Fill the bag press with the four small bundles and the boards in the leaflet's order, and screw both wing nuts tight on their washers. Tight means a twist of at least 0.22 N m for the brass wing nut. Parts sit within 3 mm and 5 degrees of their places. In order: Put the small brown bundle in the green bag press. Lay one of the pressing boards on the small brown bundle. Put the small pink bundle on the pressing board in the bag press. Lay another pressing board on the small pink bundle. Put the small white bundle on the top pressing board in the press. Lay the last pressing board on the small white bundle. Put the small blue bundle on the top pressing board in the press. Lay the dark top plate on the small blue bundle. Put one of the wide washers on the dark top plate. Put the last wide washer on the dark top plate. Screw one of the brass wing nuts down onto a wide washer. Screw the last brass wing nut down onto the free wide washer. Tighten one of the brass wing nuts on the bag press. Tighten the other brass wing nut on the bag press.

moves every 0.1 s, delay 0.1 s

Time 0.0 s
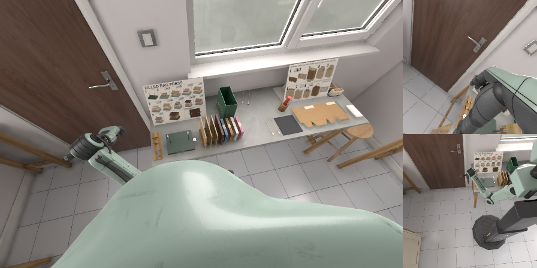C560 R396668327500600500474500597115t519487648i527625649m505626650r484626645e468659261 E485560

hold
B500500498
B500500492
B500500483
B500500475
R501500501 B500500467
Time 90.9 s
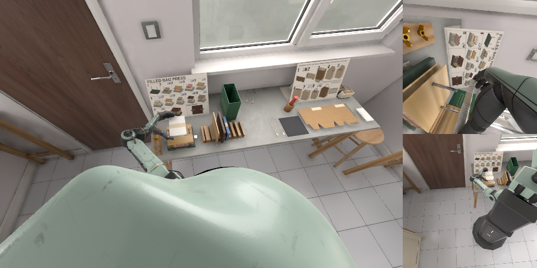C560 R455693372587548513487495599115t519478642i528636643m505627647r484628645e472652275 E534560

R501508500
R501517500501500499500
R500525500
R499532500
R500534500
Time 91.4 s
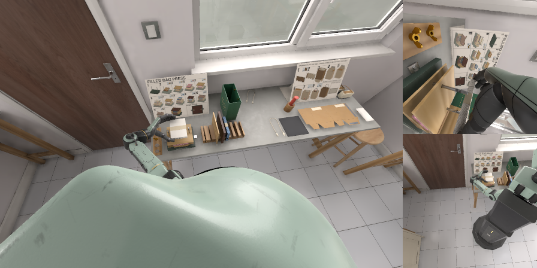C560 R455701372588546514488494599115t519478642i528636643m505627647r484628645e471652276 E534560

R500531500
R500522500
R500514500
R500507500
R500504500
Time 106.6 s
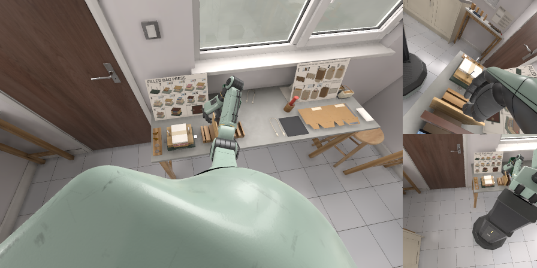C560 R519690383510600502401510490008t520543647i530570649m508570649r487549578e522639308 E534560

R512503500507495508500t499496501
R504501501503498503500
hold
R500500500
hold
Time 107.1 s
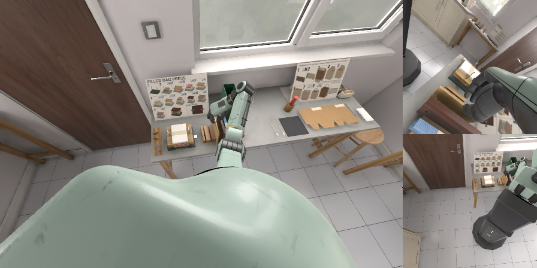C560 R523691384498599511401500483015t519539648i530573650m508573650r487548580e528639306 E534560

hold
hold
R499503499
R499507499
R499510499
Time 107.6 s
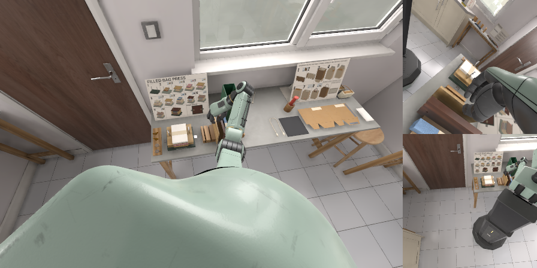C560 R523692384499599511401500483015t519539648i530573650m508573650r487548580e528639306 E534560

R499511499
R500512499
R500512499
R500509500
R500506500
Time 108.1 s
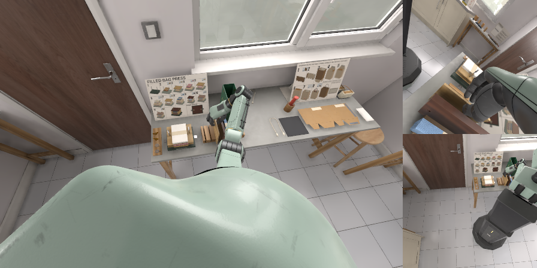C560 R523698383498599510401500483015t519539648i530573650m508573650r487548580e528640306 E534560

hold
R500501500
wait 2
Rt500501500m500499500
Rt500504500i500496500m500495500
hold
Rt500504500i500496500m500495500
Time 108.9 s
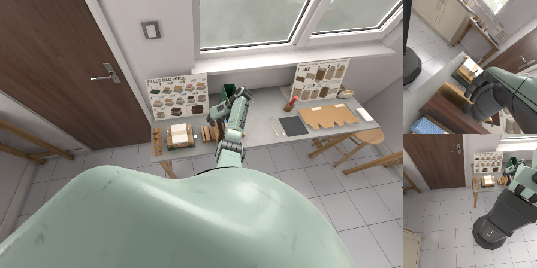C560 R523699384499599511401500483012t519541648i530572650m508571650r487548580e528639306 E534560

Rt500504500i500496500m500495500
Ri500496500m500495500
Rt500499500i500496500m500500499
Ri500495500m500501499
Rt500506499i500499500m500497499r500500499
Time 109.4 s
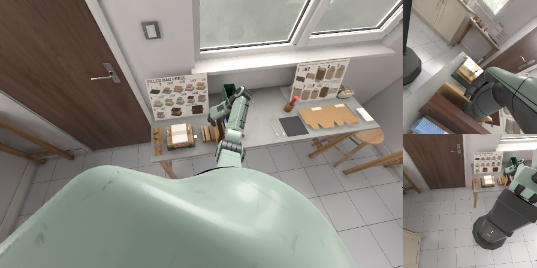C560 R523699384499599511401500483004t519543649i531566650m508566650r487548580e528639306 E534560

Rt501514496i499497498m500493498r500500497
Rt502521493i498494496m499490496r500500496
Rt502520493i498492496m499490495r500500496
Ri498491497r500500497
R500498499r500500497
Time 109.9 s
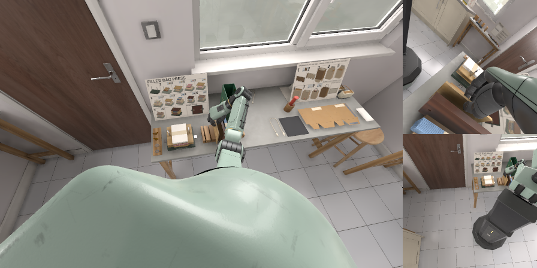C560 R523699384499599511401500483001t519545648i530565649m508565650r487549576e528639306 E534560

R500491498502500500500r500500497
R500482496505499501500m499490495r500501497
R498474494508498500500r500501497
R493471491511496498500
R482480490514492493500r500501497
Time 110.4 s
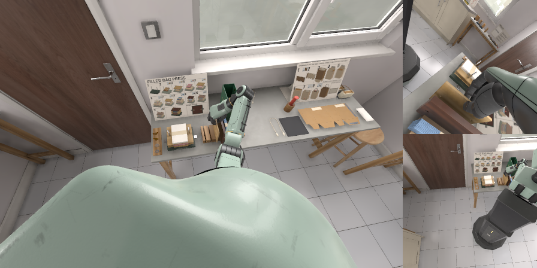C560 R523692382498598518402501482001t519545649i530565650m508565650r487549571e527643301 E534560

R472491489515488489500
R468497489515486488500
R469499489515486488500r500502499
R470499488516486487500
R471498488516486487500
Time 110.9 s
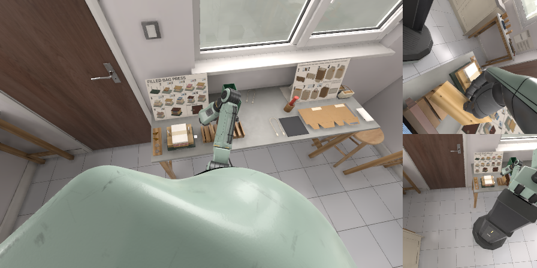C560 R510686377509589546410527465001t519545649i530565650m508565650r487551568e516654287 E534560

R471499488516487488500
R472501488516487488500
R474502487516486488500
R476503486516486488500
R477504486516487487500
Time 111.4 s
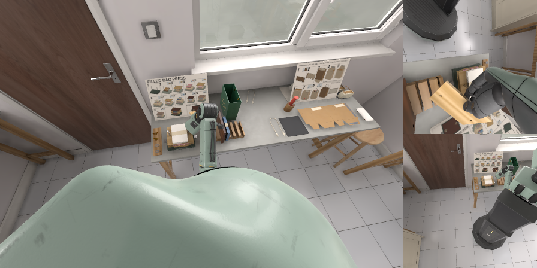C560 R494685372512567573431559458001t519545649i530565650m508565650r487552568e507662268 E534560

R478505486517487487500
R480506485517487488500
R481506484517487488500
R482507484517487488500
R482508484517486488500
